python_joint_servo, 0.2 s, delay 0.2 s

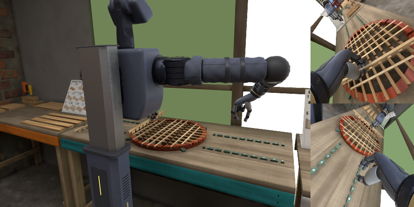R joints 92 76 -107 87 130 -72 -91, 450 -400 913, 0 0 -100, 0 100 0, 22, tips 15 28 124, 24 66 126, 6 65 125, -9 40 66, -21 39 60. L joints 76 55 -98 113 100 -46 -41, 416 127 864, -1 0 -100, 0 100 0, 4, tips 15 -37 124, 24 -56 126, 6 -56 125, -10 -40 61, -21 -38 55. Torso joints 691. Base. Camera -693 -573 1269, 83 50 -23, 50 -86 -4
right.servo_j([1.602, 1.330, -1.866, 1.524, 2.264, -1.251, -1.585])
right.gripper.move(0.022)
right.move_thumb(0.015, 0.028, 0.124)
right.move_index(0.024, 0.066, 0.126)
right.move_middle(0.006, 0.065, 0.125)
right.move_ring(-0.009, 0.040, 0.066)
right.move_little(-0.021, 0.039, 0.060)
left.servo_j([1.330, 0.955, -1.705, 1.973, 1.741, -0.798, -0.724])
left.gripper.move(0.004)
left.move_thumb(0.015, -0.037, 0.124)
left.move_index(0.024, -0.056, 0.126)
left.move_middle(0.006, -0.056, 0.125)
left.move_ring(-0.010, -0.040, 0.061)
left.move_little(-0.021, -0.038, 0.055)
torso.move(0.691)
base.move(0.000, 0.000, 0.000)

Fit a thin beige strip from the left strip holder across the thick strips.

right.servo_j([1.605, 1.332, -1.864, 1.527, 2.262, -1.253, -1.581])
right.gripper.move(0.023)
right.move_index(0.024, 0.066, 0.125)
right.move_ring(-0.010, 0.041, 0.066)
left.servo_j([1.312, 0.810, -1.748, 1.929, 1.631, -0.725, -0.586])
left.gripper.move(0.000)
left.move_thumb(0.017, -0.054, 0.118)
left.move_index(0.022, -0.046, 0.123)
left.move_middle(0.005, -0.049, 0.121)
left.move_little(-0.020, -0.038, 0.055)
torso.move(0.690)
